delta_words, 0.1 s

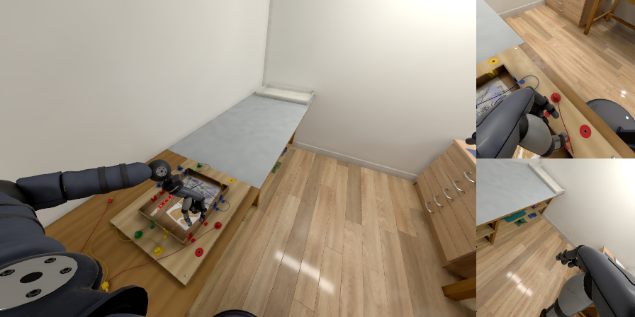R 430 164 195, 0 100 0, 34 0 94, 96, tips 15 -12 123, 21 106 124, 4 106 125, -13 107 122, -28 104 102. L -155 543 297, 6 79 -62, -75 -37 -55, 15, tips 15 -26 124, 15 -68 126, 7 -43 74, -10 -41 66, -21 -39 59. Base. Head 20 40. Camera 1443, 0 64 77, 100 0 0

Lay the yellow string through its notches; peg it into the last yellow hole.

R right 0 L left 16 up 6 near 8 tipnear 3 ccw 7 tipleft 4 close 1t501500500i500501499m500500500r500501500l500501500 B500500500
